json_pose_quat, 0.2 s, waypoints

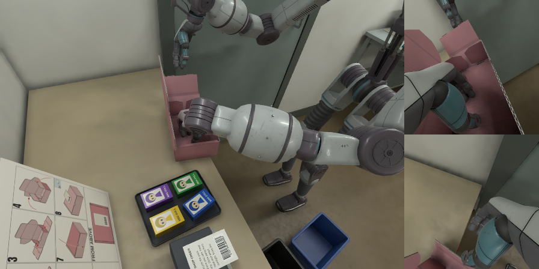R 699 -272 951, 21 60 -77, 12 -80 -59, 50, tips 21 23 153, 30 93 155, 6 94 155. L 735 30 823, 1 0 -100, -14 99 0, 39, tips 21 -28 153, 30 -88 154, 6 -88 155. Base. Camera 892 565 1474, -24 -62 -75, -96 28 7
{"right": {"position": [0.699, -0.272, 0.951], "rotation": [0.316, -0.941, -0.024, -0.121], "gripper": 0.050, "thumb": [0.021, 0.023, 0.153], "index": [0.030, 0.093, 0.155], "middle": [0.006, 0.094, 0.155]}, "left": {"position": [0.735, 0.030, 0.823], "rotation": [0.005, -0.071, 0.997, 0.000], "gripper": 0.039, "thumb": [0.021, -0.028, 0.153], "index": [0.030, -0.088, 0.154], "middle": [0.006, -0.088, 0.155]}, "base": [0.000, 0.000, 0.000]}

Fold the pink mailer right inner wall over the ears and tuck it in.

{"right": {"position": [0.692, -0.269, 0.919], "rotation": [0.316, -0.941, -0.023, -0.120], "middle": [0.005, 0.093, 0.155]}, "left": {"position": [0.734, 0.031, 0.813], "rotation": [0.004, -0.071, 0.997, -0.008], "gripper": 0.040, "thumb": [0.021, -0.028, 0.154], "index": [0.030, -0.088, 0.155], "middle": [0.006, -0.088, 0.154]}}
